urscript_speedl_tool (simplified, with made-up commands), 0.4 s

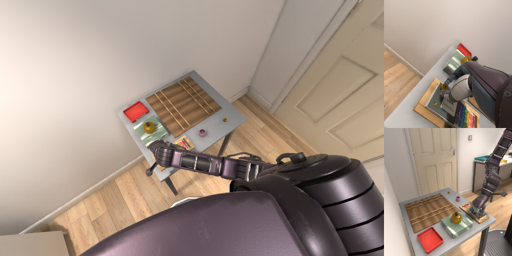R -152 684 249, 0 100 -1, -62 1 79, 5, tips 12 27 104, 13 53 105, 5 37 55, -8 35 49, -18 35 45. Base. Head -22 61. Camera 1508, 0 87 49, 100 0 0

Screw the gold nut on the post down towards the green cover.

speedl(in_tool([0.000, -0.001, 0.000, 0.00, 0.01, 0.10]), a=5)
rq_move(219)
set_thumb([-0.003, -0.020, 0.003])
set_index([-0.001, 0.021, 0.002])
set_middle([0.000, 0.000, 0.003])
set_ring([0.000, 0.000, 0.000])
set_little([0.000, 0.000, 0.000])
set_base([0.000, 0.000, 0.000])
set_head([0.00, 0.00])
